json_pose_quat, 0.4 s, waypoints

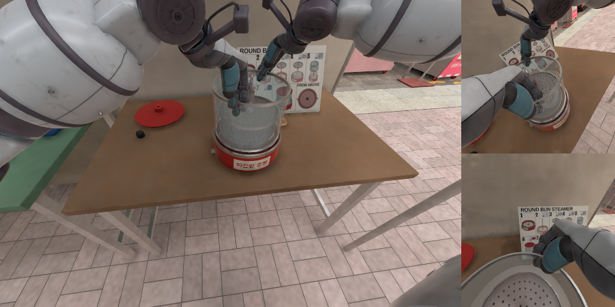R 765 -349 254, 31 33 -89, 73 -68 0, 0, tips 21 49 152, 34 65 154, 9 65 154. L 604 -189 256, -13 -14 -98, -73 68 0, 0, tips 20 -49 153, 33 -67 154, 10 -68 154. Base. Camera 253 -30 487, 64 -26 -73, -37 -93 0
{"right": {"position": [0.765, -0.349, 0.254], "rotation": [0.090, -0.892, -0.388, -0.213], "gripper": 0.000, "thumb": [0.021, 0.049, 0.152], "index": [0.034, 0.065, 0.154], "middle": [0.009, 0.065, 0.154]}, "left": {"position": [0.604, -0.189, 0.256], "rotation": [0.087, 0.398, -0.912, 0.039], "gripper": 0.000, "thumb": [0.020, -0.049, 0.153], "index": [0.033, -0.067, 0.154], "middle": [0.010, -0.068, 0.154]}, "base": [0.000, 0.000, 0.000]}

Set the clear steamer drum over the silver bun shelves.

{"right": {"position": [0.764, -0.349, 0.252], "rotation": [0.092, -0.892, -0.388, -0.212], "thumb": [0.023, 0.083, 0.136], "index": [0.030, 0.049, 0.147], "middle": [0.007, 0.051, 0.146]}, "left": {"position": [0.604, -0.189, 0.253], "rotation": [0.094, 0.398, -0.912, 0.039], "thumb": [0.028, -0.084, 0.136], "index": [0.030, -0.050, 0.147], "middle": [0.007, -0.051, 0.145]}}
